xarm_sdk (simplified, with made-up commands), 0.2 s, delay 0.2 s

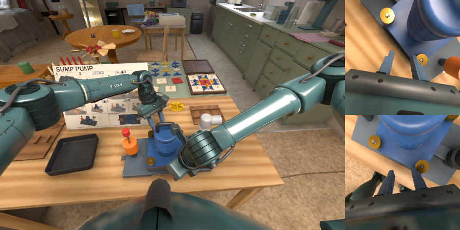R 329 -37 89, 28 23 -93, 63 -77 -1, 39. L 515 22 88, -26 -23 -94, -63 78 -1, 39. Base. Camera 111 -6 545, 71 -6 -70, -8 -100 0
right.set_servo_cartesian([329.3, -36.7, 88.7, -179.6, -21.1, 39.2])
right.set_gripper_position(301)
left.set_servo_cartesian([514.8, 22.1, 88.1, -179.3, -20.3, -141.3])
left.set_gripper_position(303)
base.move(0.0, 0.0, 0.0)

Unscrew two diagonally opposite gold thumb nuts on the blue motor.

right.set_servo_cartesian([334.1, -69.4, 87.1, -180.0, -20.4, 38.5])
right.set_gripper_position(307)
left.set_servo_cartesian([511.9, 54.6, 87.7, -179.7, -19.9, -141.4])
left.set_gripper_position(307)
base.move(0.1, 0.0, 0.0)
